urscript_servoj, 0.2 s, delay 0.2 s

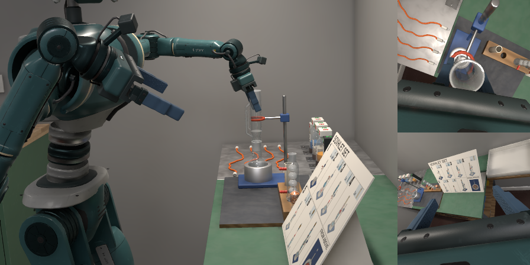R joints -14 53 64 125 -76 91 1, 339 -400 447, 70 48 -53, 40 -88 -27, 110. L joints -12 92 8 104 -100 68 32, 438 506 278, 34 10 -94, 26 -96 -1, 38. Torso joints 488. Base. Camera 546 -1320 580, -16 97 -20, 99 15 -6
servoj([-0.2479, 0.9313, 1.1163, 2.1849, -1.3322, 1.5920, 0.0102]) # right
rq_move(0) # right
servoj([-0.2094, 1.6133, 0.1438, 1.8119, -1.7418, 1.1895, 0.5566]) # left
rq_move(166) # left
set_torso([0.488])
set_base([0.000, 0.000, 0.0000])

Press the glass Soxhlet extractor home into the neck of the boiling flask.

servoj([-0.2484, 0.9293, 1.1167, 2.1853, -1.3325, 1.5925, 0.0090]) # right
servoj([-0.2438, 1.6394, 0.1388, 1.8034, -1.7256, 1.1468, 0.5612]) # left
rq_move(255) # left
set_base([0.000, 0.000, 0.0001])
